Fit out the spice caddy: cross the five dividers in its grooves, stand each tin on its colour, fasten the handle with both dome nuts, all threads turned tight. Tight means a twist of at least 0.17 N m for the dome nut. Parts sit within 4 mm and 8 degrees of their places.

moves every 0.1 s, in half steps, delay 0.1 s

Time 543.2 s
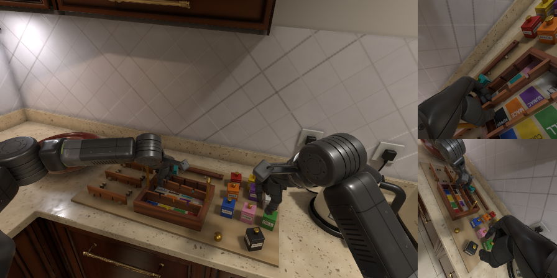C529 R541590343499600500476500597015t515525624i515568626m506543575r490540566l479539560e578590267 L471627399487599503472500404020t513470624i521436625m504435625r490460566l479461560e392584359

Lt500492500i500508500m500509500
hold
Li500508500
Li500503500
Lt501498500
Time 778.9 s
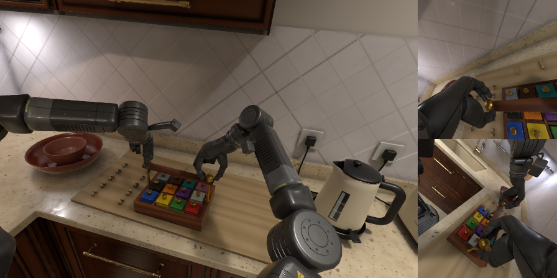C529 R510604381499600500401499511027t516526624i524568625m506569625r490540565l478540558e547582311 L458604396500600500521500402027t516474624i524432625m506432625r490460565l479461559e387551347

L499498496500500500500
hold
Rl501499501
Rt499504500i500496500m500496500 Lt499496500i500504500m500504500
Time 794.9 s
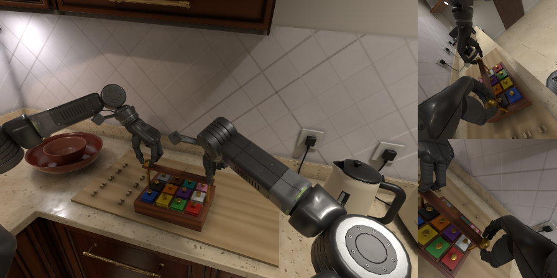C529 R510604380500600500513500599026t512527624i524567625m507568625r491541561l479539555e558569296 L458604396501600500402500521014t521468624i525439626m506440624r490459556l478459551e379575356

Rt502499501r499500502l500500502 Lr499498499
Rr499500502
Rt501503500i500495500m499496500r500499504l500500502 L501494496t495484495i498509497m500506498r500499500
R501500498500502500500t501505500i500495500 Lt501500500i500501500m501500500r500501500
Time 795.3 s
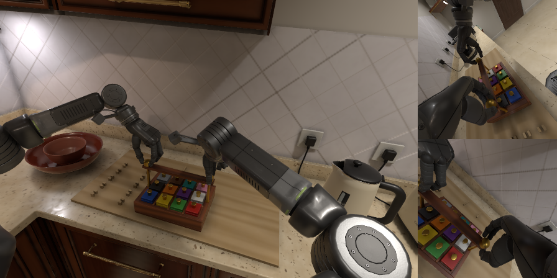C529 R510604380500600500513500599027t514526624i524568625m507568625r490541563l478539558e558569296 L458604396500600500402500522014t520468624i525439626m505440624r490457556l478458551e379575356

Rm500496500 L501492496t500501500i500499500m500499500
R499500496500502500500t500504500i499500500m500501500 L501492496t500501500i500498500m500498500r500501500
R499498496500502500500t500504500 L499482496t499501499m500498499
R499498496500504500500t500505499i499496499m500497499 L499464496t499501499i500497499m500497499
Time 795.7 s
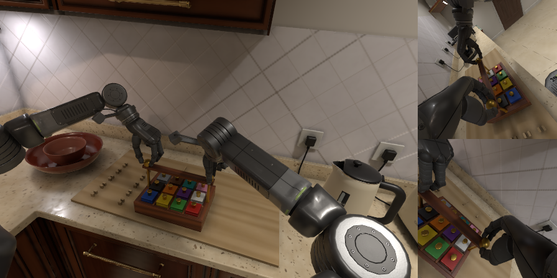C529 R510604380500600500514500599020t515530624i524565626m506566625r490540566l478539559e558569297 L459603396500600499403500522019t521472625i525437626m505438625r490458556l478458551e380574356

R501498498500506500500t502516495i499489497m500489497r500500498l501500498 L484452494t497505500i500493500m500492500r500500503l501502502
R501498498500512500500t503527489i498483495m499484494r500500497 L458448488t496505500i499494500m501494501r500501503l501502503
R499498498500520500500t504529487i497483494m499484493l501501497 L428454484t496503500m501496501r500501507l501502506
R499496496500530500500t503530487i497483494m499484493r500500497e481482513 L410466478t497501500l500501505
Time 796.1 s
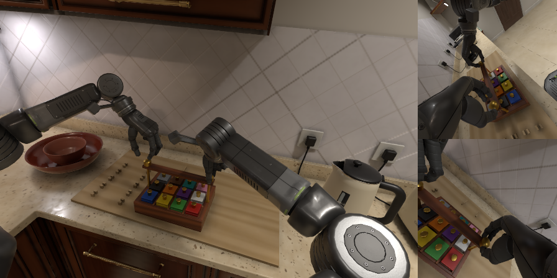C529 R510604380500600500522500598015t515533624i524563625m506563625r490540564l479540557e557568298 L451593394499600500403500522030t517476624i524430626m506431625r490459560l479460554e375571355

R499496498500538500500m500485494r500500497l500500498 L403478476t498500500l500500503
R499496498500540500500t505529487i497483494r500500497l500500498 L405482475i500501500r500500502l500500502e423502475
R501496498500538500500m500484493r500500497l500500498 L418486480r500500502l500500502e438502477
R501496498500532500500 L442488484r500500502e458500482
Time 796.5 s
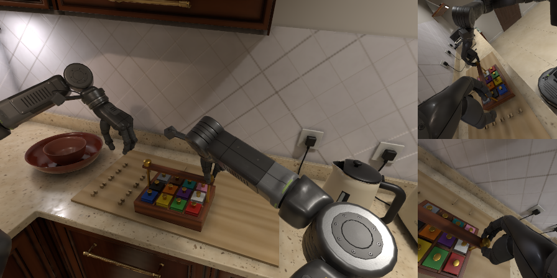C529 R509604380500600500544500590014t511534624i525561625m506564625r490540561l479540555e553565300 L434590390500600500402500522030t516476624i524430626m506431625r490460564l478461558e359571350

R501496498498524501500t509529487r500501497l500501498 L468492490
R503496497498520501500 L488494493
R503496495500514500500t512529487l500501498
Rt513529487r499501499l500501498
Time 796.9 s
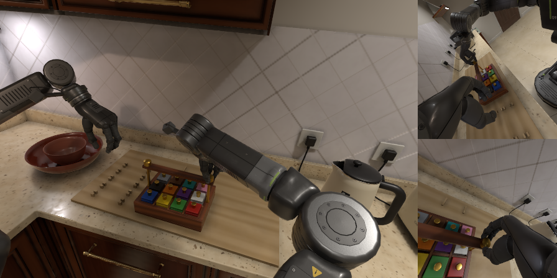C529 R509604381499600500558500581013t509534623i525560625m507564625r491541558l479541553e550563302 L428589389500600500403500522030t516476624i524431626m506431625r490460566l478461559e356572348

hold
Rt514529486m498483492r499501499
hold
Rt512522491i496489496m499487494r500501499
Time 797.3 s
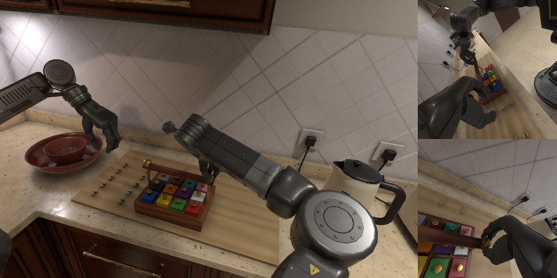C529 R509604381500600500559500581012t509534623i526560625m505564625r490541557l478542551e550563302 L428589389500600499403500522030t516476624i524431626m506431625r490460566l478461559e356572348

Rt504507499i498496499m501496499r501500500
R503492497t500499500i500501500m502501500r500500501
Rt500499500m501502500
R503488495t500499500i500501500m501502500
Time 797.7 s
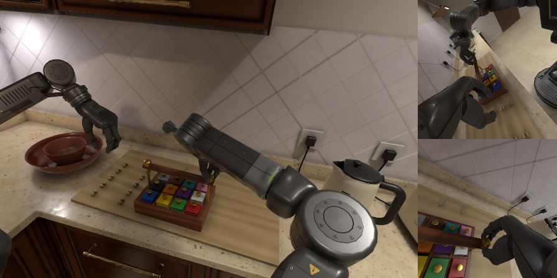C529 R509604381500600500559500580017t509532624i526563625m506566625r490542557l478542551e550563303 L428589389500600499403500522030t516476624i524431626m506431625r490460566l478461559e356572348

R503474495t500499500i500501500m501502500
R506458492t501494500i499504499m500505500r500499501l500499501
R521450476t503493500i498506499r500500502
R541450458t504494501m500502500r500499506l501498505
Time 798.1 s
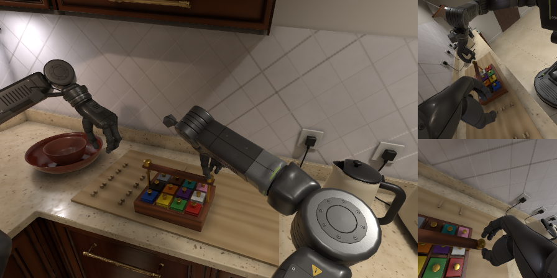C529 R511597379500600500560500580026t511527624i525566625m507570625r490541558l478541552e550561301 L428589389500600499403500522030t516476624i524431626m506431625r490460566l478461559e356572348

R561460441t504497501i499503501m500499500l501499504e545488443
R571472430r500500503l501498504e555498432
R572480427r500500502l501498503e554506430
R567484431i499500500r500500502l500499503e549510433
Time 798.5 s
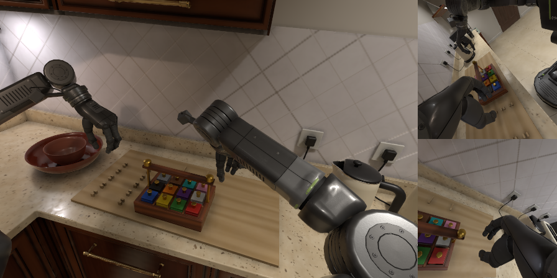C529 R524591366499600501559500580030t514524625i524570626m507570625r490541563l479539557e561560288 L428589389500600499403500522030t516476624i524431626m506431625r490460566l478461559e356572348

R552486447l500500502
R534490464r500500502
R516494481l500501501
hold
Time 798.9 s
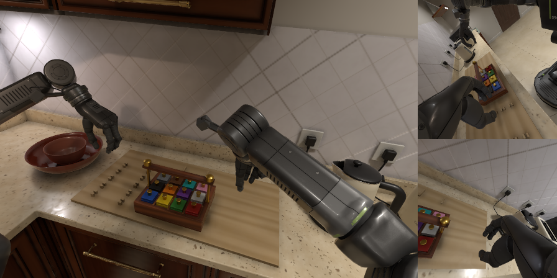C529 R532589358499600500559500580030t514524625i523570626m507569625r490540566l479539559e566562279 L428589389499600499403500522030t516476624i524431626m506431625r490460566l478461559e356572348

hold
R499498498
hold
hold
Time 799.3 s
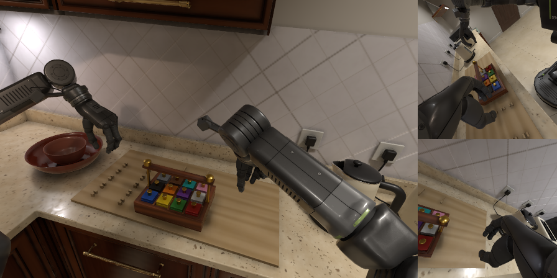C529 R532589358499600500559500580030t514524625i523570626m507569625r490540566l478539559e566562279 L428589389499600499403500522030t516476624i524431626m506431625r490460566l478461559e356572348

hold
hold
hold
hold
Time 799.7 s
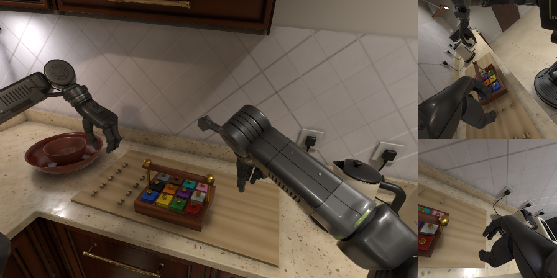C529 R532589358499600500559500580030t514524625i523570626m507569625r490540566l478539559e567562279 L428589389499600499403500522030t516476624i524431626m506431625r490460566l478461559e356572348

hold
hold
hold
hold
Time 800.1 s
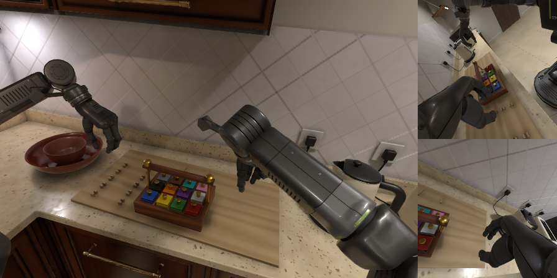C529 R532589358499600500559500580030t514524625i523570626m507569625r490540566l478539559e566562279 L428589389499600499403500522030t516476624i524431626m506431625r490460566l478461559e356572348

done
